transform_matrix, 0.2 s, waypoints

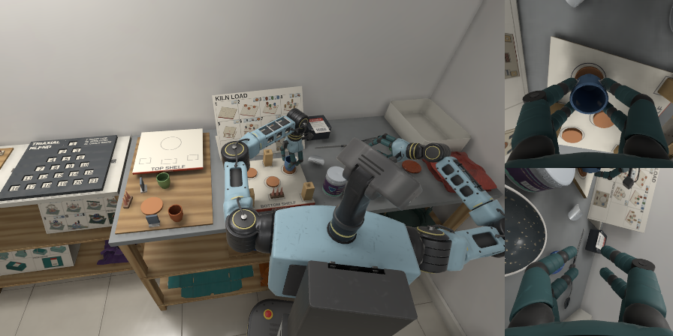R 563 -231 185, 57 65 -50, 33 37 87, 32, tips 18 -24 131, 19 24 131, -19 25 131, -19 -24 131. L 567 94 72, 0 0 -100, -86 -51 0, 31, tips 19 24 130, 19 -23 131, -19 -24 131, -19 24 131. Base. Camera -321 182 918, 70 6 -72, 11 -99 2
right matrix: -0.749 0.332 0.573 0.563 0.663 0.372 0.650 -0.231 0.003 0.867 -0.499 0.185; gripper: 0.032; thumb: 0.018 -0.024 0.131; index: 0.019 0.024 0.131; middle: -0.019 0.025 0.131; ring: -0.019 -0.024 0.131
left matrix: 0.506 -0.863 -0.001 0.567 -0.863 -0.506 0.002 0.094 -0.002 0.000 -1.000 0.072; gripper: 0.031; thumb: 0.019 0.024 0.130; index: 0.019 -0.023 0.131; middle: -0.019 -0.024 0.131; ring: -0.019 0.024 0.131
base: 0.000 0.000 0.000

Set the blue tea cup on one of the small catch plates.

right matrix: -0.749 0.332 0.574 0.563 0.663 0.373 0.649 -0.231 0.001 0.866 -0.500 0.185
left matrix: 0.506 -0.862 -0.003 0.567 -0.862 -0.506 0.004 0.094 -0.005 0.000 -1.000 0.072; gripper: 0.017; thumb: 0.019 0.017 0.129; index: 0.019 -0.014 0.128; middle: -0.018 -0.013 0.128; ring: -0.018 0.014 0.128
